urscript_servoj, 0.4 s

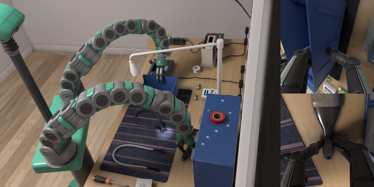R joints 19 18 -16 16 22 20 25, 709 -211 17, 0 0 -100, 89 -46 0, 21, tips 0 -17 145, 12 20 146, -12 22 147. L joints -7 18 26 12 -5 32 -137, 605 324 86, -17 -55 -81, 24 78 -58, 0, tips 0 6 143, 12 -9 146, -12 -10 146. Camera 677 -1162 1304, -11 75 -66, 99 0 -16
servoj([0.3290, 0.3141, -0.2857, 0.2812, 0.3790, 0.3430, 0.4311]) # right
rq_move(213) # right
set_thumb([0.000, -0.017, 0.145]) # right
set_index([0.012, 0.020, 0.146]) # right
set_middle([-0.012, 0.022, 0.147]) # right
servoj([-0.1308, 0.3085, 0.4489, 0.2120, -0.0896, 0.5531, -2.3895]) # left
rq_move(255) # left
set_thumb([0.000, 0.006, 0.143]) # left
set_index([0.012, -0.009, 0.146]) # left
set_middle([-0.012, -0.010, 0.146]) # left

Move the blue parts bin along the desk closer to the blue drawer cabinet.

servoj([0.3276, 0.3120, -0.2842, 0.2817, 0.3806, 0.3449, 0.4286]) # right
rq_move(244) # right
set_thumb([0.000, 0.005, 0.135]) # right
set_index([0.012, 0.002, 0.139]) # right
set_middle([-0.012, 0.002, 0.140]) # right
servoj([-0.1308, 0.3077, 0.4485, 0.2094, -0.0855, 0.5586, -2.3881]) # left
set_thumb([0.000, -0.020, 0.126]) # left
set_index([0.012, 0.014, 0.133]) # left
set_middle([-0.012, 0.013, 0.133]) # left
